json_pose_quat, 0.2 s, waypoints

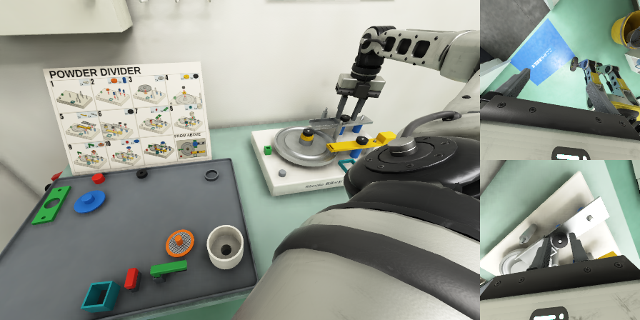R 219 -703 120, 0 0 -100, -87 -48 0, 36. L 215 440 198, 0 0 -100, 0 -100 0, 110. Base. Head -47 42. Camera 97 -61 421, 51 -55 -67, -73 -68 0
{"right": {"position": [0.219, -0.703, 0.120], "rotation": [0.002, 0.862, -0.508, 0.000], "gripper": 0.036}, "left": {"position": [0.215, 0.440, 0.198], "rotation": [0.001, -1.000, 0.000, 0.000], "gripper": 0.110}, "base": [0.000, 0.000, 0.000], "head": [-0.823, 0.732]}

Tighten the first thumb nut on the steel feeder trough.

{"right": {"rotation": [0.002, 0.862, -0.507, 0.000], "gripper": 0.020}}
